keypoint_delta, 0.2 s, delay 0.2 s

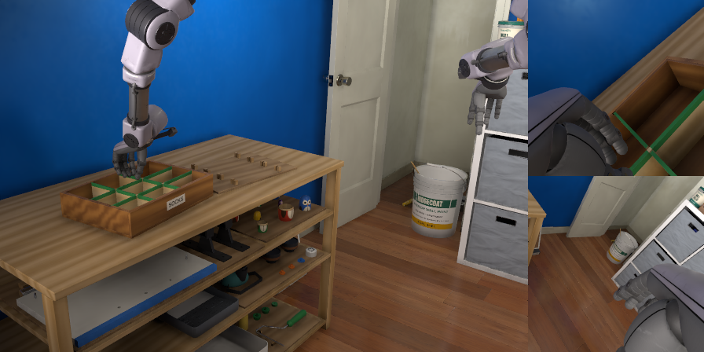R 573 329 1369, 0 100 0, 26 0 97, 96, tips 15 -12 123, 26 105 124, 5 106 125, -16 106 122, -40 102 103. L -373 520 1477, -7 99 8, 71 10 -69, 13, tips 15 -32 124, 22 -62 125, 5 -59 125, -12 -56 121, -30 -57 110. Base. Camera 1377, 1 33 94, 100 -2 0

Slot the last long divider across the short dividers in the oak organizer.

R500500500 L501443500522505477475497523t499518500i502484500m500481500r498479500l496479500 B500500500
